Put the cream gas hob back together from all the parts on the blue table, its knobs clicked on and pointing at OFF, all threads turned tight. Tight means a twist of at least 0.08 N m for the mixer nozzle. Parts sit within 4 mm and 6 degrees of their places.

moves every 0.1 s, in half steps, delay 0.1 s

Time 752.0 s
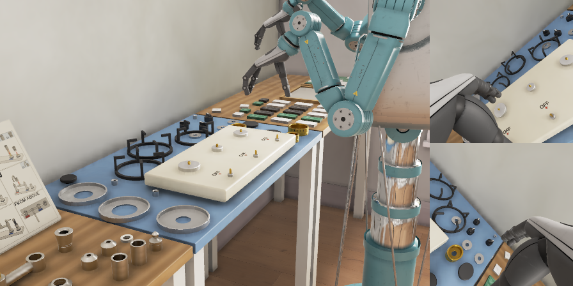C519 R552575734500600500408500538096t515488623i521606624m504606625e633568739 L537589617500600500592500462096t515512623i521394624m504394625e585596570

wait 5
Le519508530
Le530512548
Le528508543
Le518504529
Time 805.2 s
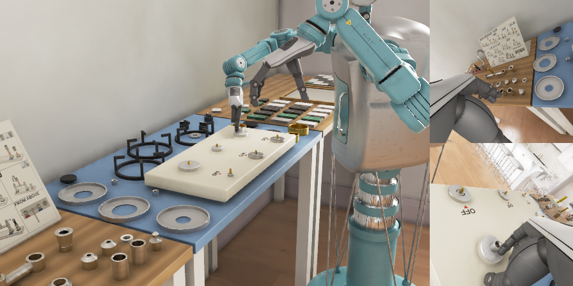C519 R518639697500600500490500400020t515523624i514573626m506543574e567576770 L534572531500600500597500523096t515512623i521394624m504394625e606574517

R522500496i501496499
R523500488i500502501
R522502484i500506502
R516502482i499509502
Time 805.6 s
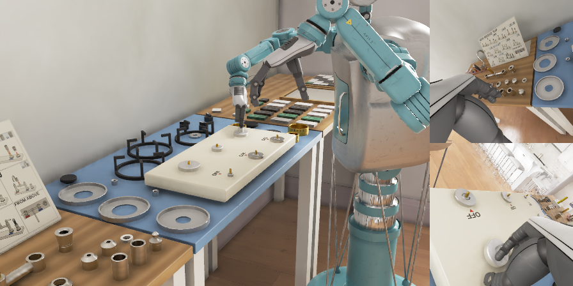C519 R523638697500600500491500400013t515523624i516559623m506543574e569576772 L535572531500600500597500523096t515512623i521394624m504394625e606574517

R510502482i499512502e493494496
R499500486i498512502
R491500492i499510501
R483500498i499507501
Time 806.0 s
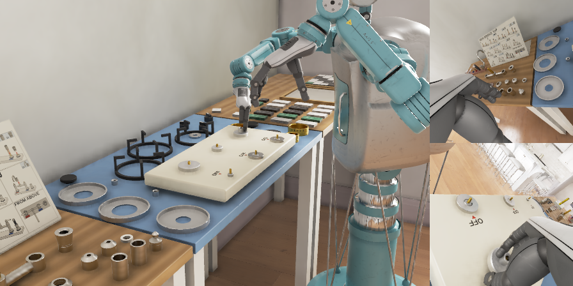C519 R525639694500600500491500400018t515523624i516568625m506543574e568575772 L535572531500600500597500523096t515512623i521394624m504394625e606574517

R478500504
R472500510i498503500
R468500515
R476502519i498494499
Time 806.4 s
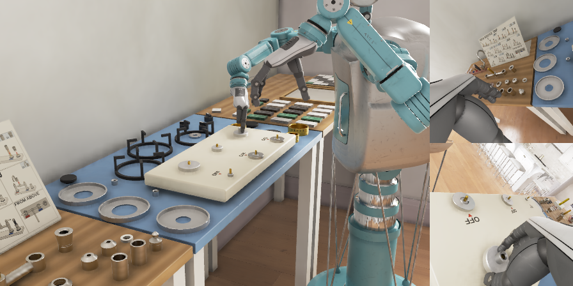C519 R522639694500600500492500400023t515523624i516579626m506543574e567576770 L535572531500600500597500524096t515512623i521394624m504394625e606574517

R489502519i499491499
R501500514i500490499
R509500508i501490499
R517502502i501489499
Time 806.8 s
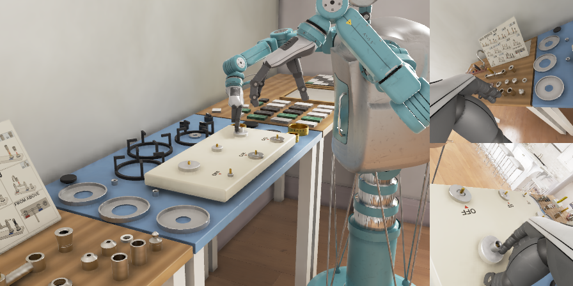C519 R518639697500600500491500400022t515523624i513577625m506543574e567576770 L535572531500600500597500523096t515512623i521394624m504394625e606574517

R525502498i502488499
R533502492i502487499
R537502485i502489499
R541504480
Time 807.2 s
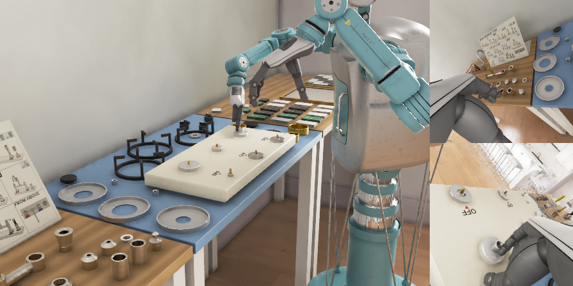C519 R519638697497600500488500401020t515523624i514572626m506543574e569575772 L534572531500600500597500523096t515512623i521394624m504394625e606574517

R542504479i502491498
R506496500500500500500t500501500i502491498
hold
R506496502500496500500i502493498
